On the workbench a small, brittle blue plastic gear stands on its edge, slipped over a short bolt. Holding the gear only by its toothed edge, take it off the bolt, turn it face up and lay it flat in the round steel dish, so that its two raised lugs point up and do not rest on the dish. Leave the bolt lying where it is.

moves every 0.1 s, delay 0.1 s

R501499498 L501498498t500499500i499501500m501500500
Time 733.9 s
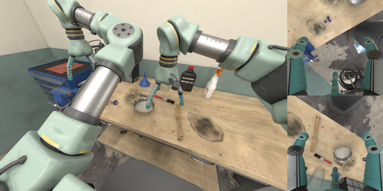C537 R520565332500600500408500538142t500418647i571541647m429541647e575522291 L432548361500600500592500462142t500582647i571459647m429459647e487511323

L501499499500502500500t500491500i492505500m508505500
R503499497 L502500500500505500500t500488500i490506500m510506500
R504499497 L503502501499508501500t500489500i490505500m510506500
R505499496 L505503503499511501500t500492500i491505500m509505500
R506499496 L506505504498515501500t500494500i490506500m510506500
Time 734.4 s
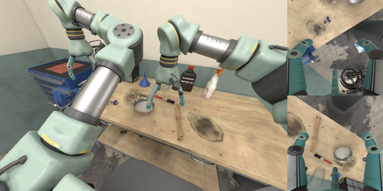C537 R521565331500600500408501538142t500418647i571541647m429541647e576522291 L432549361500600500591500458125t500570647i561465647m439465647e487511323

R507499496 L507506505498518501500t500495500i490506500m510506500
R508498496 L508507506498521501500t500495500i491506500m510505500
R508498495 L508508507498522501500t500493500i490506500m510506500
R509498494 L509508507498524501500t500492500i490506500m510506500
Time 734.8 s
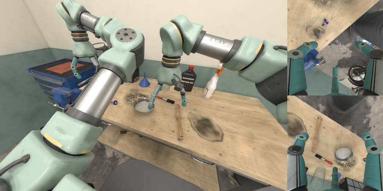C537 R522565331500600500408500538142t500418647i571541647m429541647e578522290 L434551363498600497581500442102t500563647i550472647m451472647e488514324

R510499494 L509509507497524501500t500492500i490505500m510506500
R511499494 L509509507497525501500t500491500i490506500m510506500
R512499494 L508510506497525501500t500491500i489506500m510506500
R512499494 L508510506498525501500t500492500i495503500m505503500
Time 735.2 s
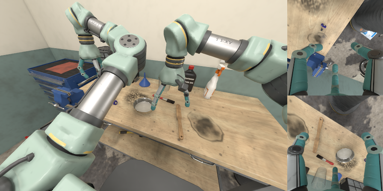C537 R525565329500600500408500538142t500418647i571541647m429541647e581522289 L436554366496600495563498422078t500553647i538478647m462478647e489518325

R512499493 L508510506498525501500t500489500i495503500m505503500
R512499493 L508511506498525502500t500488500
R512499493 L507511506497525502500t500499499i497502499m503502499
R512499493 L507511506497524501500t500496499i492504498m508504498
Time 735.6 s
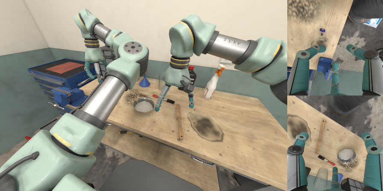C537 R530565329500600500407500538142t500418647i571541647m429541647e586522290 L440558369493600494539497408058t500540647i531482647m469482647e492523328

R512499493 L507511505497524501500t500496500i499500500m501500500
R512499493 L507511505497524501500t500495499i497502499m503502499
R512499494 L507511505498525501500t500492498i494503498m506503498
R512498494 L507512505498525501500t500499500i502499500m498499500
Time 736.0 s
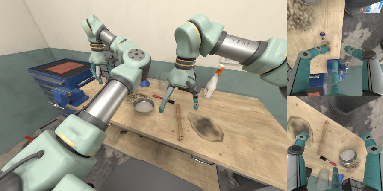C537 R534565328500600500407500538142t500418647i571541647m429541647e590522288 L442563372490599492512494401050t500535646i527484646m473484646e494528329

R512499494 L507512504498525501500t500500501i504498501m496498501
R512499493 L506512504497525502500
R512499493 L506512504497525502500
R512499493 L506513504497525502500
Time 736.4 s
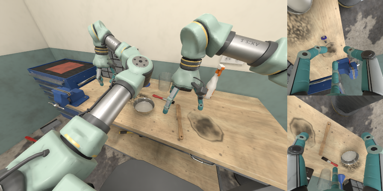C537 R538565326500600500407500538142t500418647i571541647m429541647e593522286 L444567374487599493484491402050t500534646i528484646m472484646e496534330

R512499493 L505513504497525501500
R512498494 L505513504498524501500
R512498494 L505513503498524501500
R511499494 L505513503498525501500
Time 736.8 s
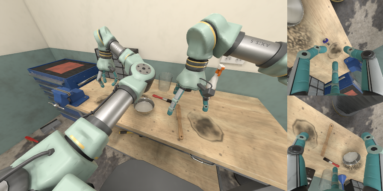C537 R542565324500600500407500538142t500418647i571541647m429541647e597522284 L445571376483598494458487410051t500534646i529483646m471483646e497540330

R512499494 L505513503497525501500
R512499494 L505513503497525501500
R512499493 L505513503497525501500
R511499493 L504513503497525502500
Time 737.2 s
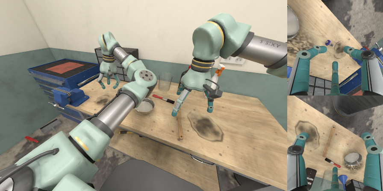C537 R545565323500600500407500538142t500418647i571541647m429541647e600523282 L447576377481598496435484426051t500534646i529483646m471483646e499546330

R511499493 L504513503498524502500
R511499494 L503514502498524501500
R512499494e506500496 L503514502498524501500e500524500
R512499494e509502494 L503514502497525501500
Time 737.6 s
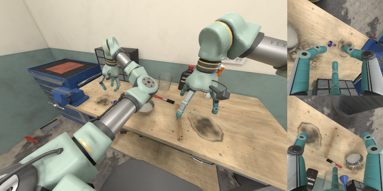C537 R549565321500600500407500538142t500418647i571541647m429541647e603523280 L448581379478598499417481447051t500534646i529483646m471483646e500553330

R511498494e509503494 L503514502497525501500
R511498494 L503514502497525501500
R510499494 L503513502497525501500
R510499494 L503514501497525502500
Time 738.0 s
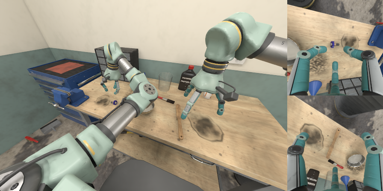C537 R553565320500600500407500538142t500418647i571541647m429541647e606523278 L449586380477597502406479473051t500534646i529483646m471483646e501560329

R509499495 L503514501498525502500
R508499495 L503514501498524501500
R507499496 L502513501498523501500
R507499496 L502512501498521501500
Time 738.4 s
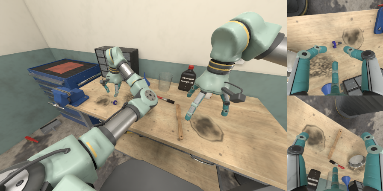C537 R556565319500600500407500538142t500418647i571541647m429541647e609523276 L450591381477597505403477501051t500534646i529483646m471483646e501567329

R507499496 L501511501498520501500
R506499496 L501510501498518501500
R505498496 L501508500498516501500
R504498496 L501507500498513501500
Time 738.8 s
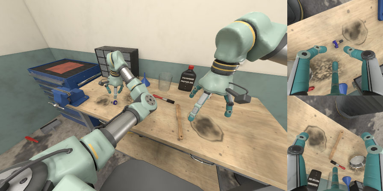C537 R558565318500600500407500538142t500418647i571541647m429541647e611523274 L451595382477597508406476524051t500534646i529483646m471483646e500572328

R503499497 L501506500499511500500
R503499497 L500505500499509500500
L500503499499508500500
R502499498 L500502499
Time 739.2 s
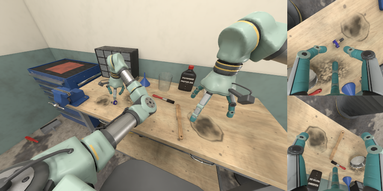C537 R560565317500600500407500538142t500418647i571541647m429541647e611523273 L451597382478597510410476537051t500534646i529483646m471483646e500575327

L500500499500503500500
hold
hold
hold
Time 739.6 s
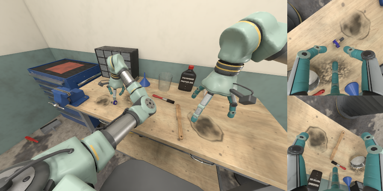C537 R560565317500600500407500538142t500418647i571541647m429541647e612523273 L451598382478597510412476541051t500534646i529483646m471483646e500576327

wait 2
R499498498 L499498498
hold
R499497498
R499498498 L500498498
hold
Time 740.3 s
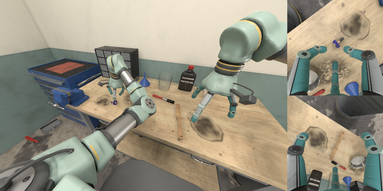C537 R560565317500600500407500538142t500418647i571541647m429541647e612523273 L451598382478597510412476541051t500534646i529483646m471483646e500576327

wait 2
L496505502497500500500
L492513505495501500500
L487521509492502500500
L485526510490502500500
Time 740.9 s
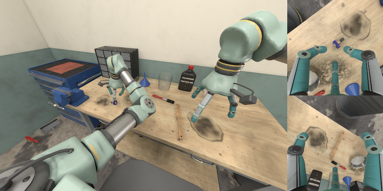C537 R560565317500600500407500538142t500418647i571541647m429541647e612523273 L450599383478597508412477542051t500534646i529483646m471483646e499576328

L485528510489502500500
L487528509490502500500
L489525507491502500500
L492522504493502500500
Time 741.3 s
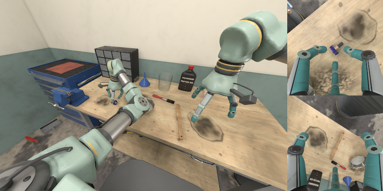C537 R560565317500600500407500538142t500418647i571541647m429541647e612523273 L446608386478598497413482547051t500534646i529483646m471483646e491578331

L495517502
L497513500
hold
hold
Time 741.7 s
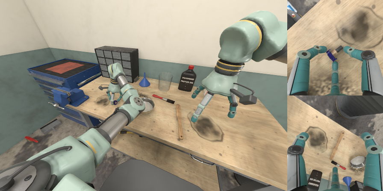C537 R560565317500600500407500538142t500418647i571541647m429541647e612523273 L444615387478597491414485549051t500534646i529483646m471483646e487580333

hold
hold
L498499498500499501500t500492500i493504500m507504500
L498500498t500498500i498501500m502501500
L498500498t500495498i493504498m507504498
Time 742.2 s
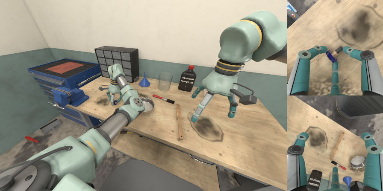C537 R560565317500600500407500538142t500418647i571541647m429541647e612523273 L443616387478597491414485549045t500530647i526485646m474485646e487580333

L499499498500499500500t500495500i496502500m504502500
Lt500496501m500500501
Li502499501m498499501
L499499499t500500499i498500499m502501499
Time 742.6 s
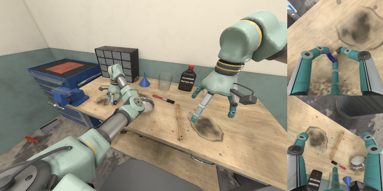C537 R560565317500600500407500538142t500418647i571541647m429541647e612523273 L443616387478597491414485548039t500526647i524487647m475486647e487581333

Lt500497498i494503498m508504498
Lt500494497i489506496m512506496
Lt500493498i489506496m512506496
Lm511504496
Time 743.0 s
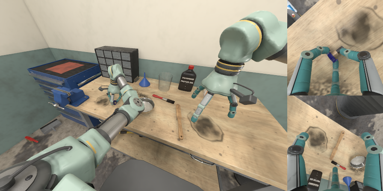C537 R560565317500600500407500538142t500418647i571541647m429541647e612523273 L443617387478597491413485548033t500522644i524489646m476489646e487581333

Lt500498499
L500497498t500501500i491501497m509501497
L500494498t500502501i492500498m508501498
L501492499t500503501i493500498m507500498
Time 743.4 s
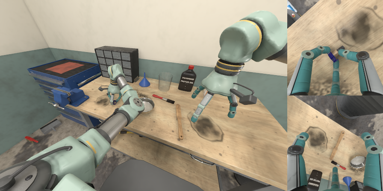C537 R560565317500600500407500538142t500418647i571541647m429541647e612523273 L443616387478597491413485548031t500519644i524491646m477490646e487581333

L501490499m506500498
L502491498i494500498
L503493497t500501500m506500498
L505495496i494500498
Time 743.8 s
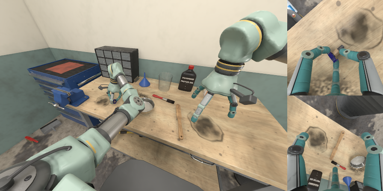C537 R560565317500600500407500538142t500418647i571541647m429541647e612523273 L443614387478597491414485548033t500521644i524490646m476490646e487579333

L506496495t500501501
L507497495i495500499m505500499
L507498495
L508498495i495500499
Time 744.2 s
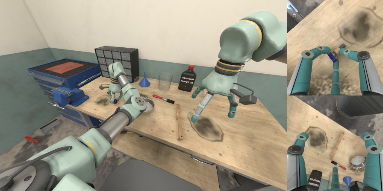C537 R560565317500600500407500538142t500418647i571541647m429541647e612523273 L445613386478597491414485548034t500522645i524490646m476489646e489579332

L508496495
L509493494
L510489494
L508488495
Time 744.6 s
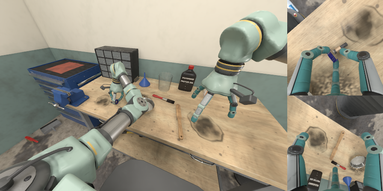C537 R560565317500600500407500538142t500418647i571541647m429541647e612523273 L448612385478597491414485548034t500523645i524489646m476489646e491578331

L505491496
hold
hold
hold
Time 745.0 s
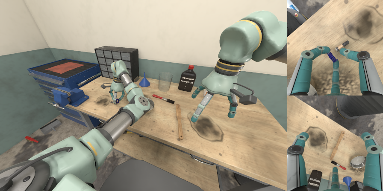C537 R560565317500600500407500538142t500418647i571541647m429541647e612523273 L450610384478597491414485548034t500523645i524489646m476489646e493577331

hold
Le494504502
Le492508502
Le490510502
Le490510502
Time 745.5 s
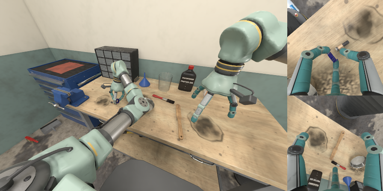C537 R560565317500600500407500538142t500418647i571541647m429541647e612523273 L450610384478597491414485548034t500523645i524489646m476489646e493578331

L502493498502502501500
L506485498505504503500e502509496
L515476496509507506500
L524471495512510509500
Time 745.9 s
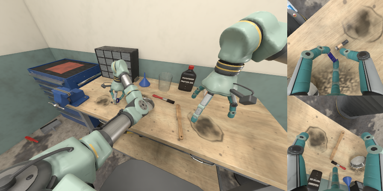C537 R560565317500600500407500538142t500418647i571541647m429541647e612523273 L451608384476597494415482549034t500523645i524489646m476489646e492581330

L533470493515513510500
L540473493516514511500
L544478492516514511500
L546483492516514511500
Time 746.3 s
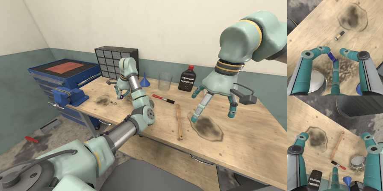C537 R560565317500600500407500538142t500418647i571541647m429541647e612523273 L461599383465593514426464556034t500523645i524489646m476489646e499586324

L547489492516514511500
L548494492516514511500
L548499492516514511500
L548503492516514511500e495539474
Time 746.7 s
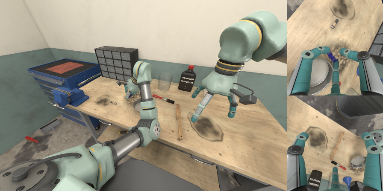C537 R560565317500600500407500538142t500418647i571541647m429541647e612523273 L476595382458583536441444558034t500523645i524489646m476489646e505596314

L545507493515513510500e488538478
L541510493514512509500
L532512495512510507500
L524510495509508506500
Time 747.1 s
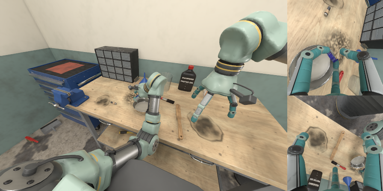C537 R560565317500600500407500538142t500418647i571541647m429541647e612523273 L489597381455572553455430555034t500523645i524489646m476489646e503608306

L514507497506505504500
L507503498
hold
hold
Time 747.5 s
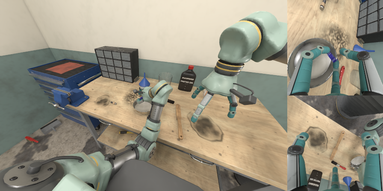C537 R560565317500600500407500538142t500418647i571541647m429541647e612523273 L496600380455564562463423552034t500523645i524489646m476489646e500614302

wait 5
L494506507
L490514513500500499500
L488522516
L490525514
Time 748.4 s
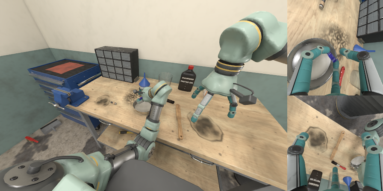C537 R560565317500600500407500538142t500418647i571541647m429541647e612523273 L495601382455564562463423552034t500523645i524489646m476489646e499615303

L493522509
L496518504
L499512500
L500508498
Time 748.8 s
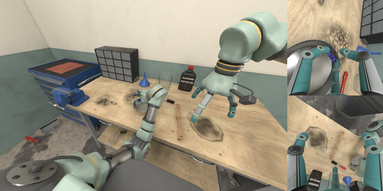C537 R560565317500600500407500538142t500418647i571541647m429541647e612523273 L492609385456565562462424552034t500523645i524489646m476489646e494618303

L501505496
L502503495
L503502494
L503501494
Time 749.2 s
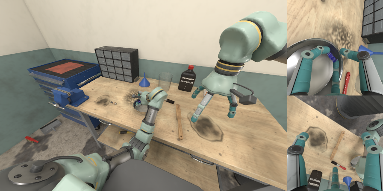C537 R560565317500600500407500538142t500418647i571541647m429541647e612523273 L493612385456564562462424552034t500523645i524489646m476489646e493620302

L503501493
L503502493
L503503494
L502503495
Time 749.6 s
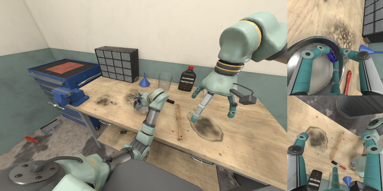C537 R560565317500600500407500538142t500418647i571541647m429541647e612523273 L494613383456564562462424552034t500523645i524489646m476489646e494621301

L502503495
L502503495
hold
hold
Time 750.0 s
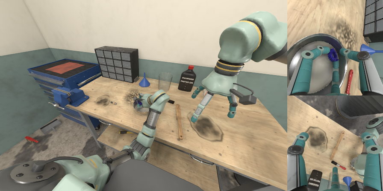C537 R560565317500600500407500538142t500418647i571541647m429541647e612523273 L495614382456564562462424552034t500523645i523489646m477489646e494622299

hold
hold
hold
hold
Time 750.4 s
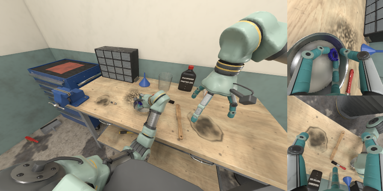C537 R560565317500600500407500538142t500418647i571541647m429541647e612523273 L495614381456564562462424552033t500523645i523489646m477489646e494622299

hold
hold
hold
hold
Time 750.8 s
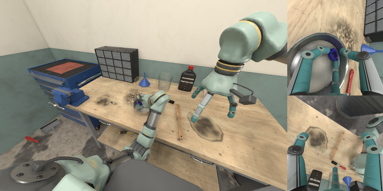C537 R560565317500600500407500538142t500418647i571541647m429541647e612523273 L495614381456564562462424552033t500523645i523489646m477489646e494622299

hold
Lt500498500i495501499m505501499
hold
hold
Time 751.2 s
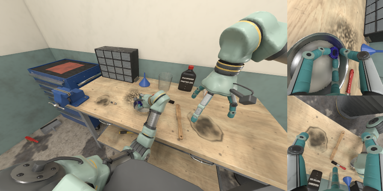C537 R560565317500600500407500538142t500418647i571541647m429541647e612523273 L495614381456564562462424552028t500522645i519490645m481489645e494622299

L499498499t500503500i502498500m498499500
Lt500509501i507495501m493496501
Lt500512501i510494501m491494501
Lm492495501
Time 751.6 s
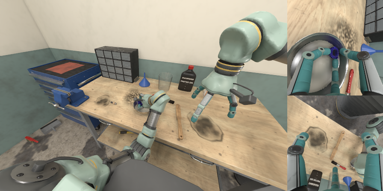C537 R560565317500600500407500538142t500418647i571541647m429541647e612523273 L495614381456564562462424552032t500524646i521488645m479488645e494622299

Li506496501
Li505496501m496497501
Lm496496501
Li504496501
L499500500
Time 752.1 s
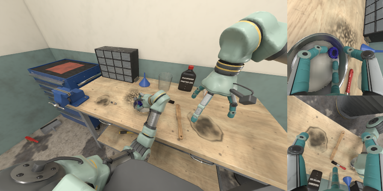C537 R560565317500600500407500538142t500418647i571541647m429541647e612523273 L495614381456564562462423552049t500533646i528485646m472485646e494622299

Li503496502m496496501
L499499500i503495502
Lm497496501
L499497499
L499493499
L499484499
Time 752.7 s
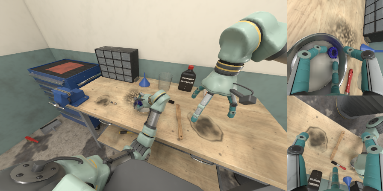C537 R560565317500600500407500538142t500418647i571541647m429541647e612523273 L495613381456564562462423552051t500533646i529484647m470483646e494621299

L499474500m500499500
L499463499i499501499m502502500
L499455499i498503499
L499449499
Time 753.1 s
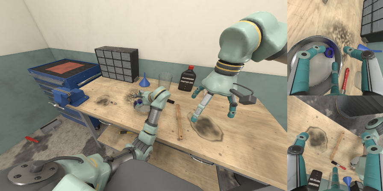C537 R560565317500600500407500538142t500418647i571541647m429541647e612523273 L495607381456564562462424552054t500533646i531481648m470481647e497618301

L499448499
L499454499
L499463499
L499477499
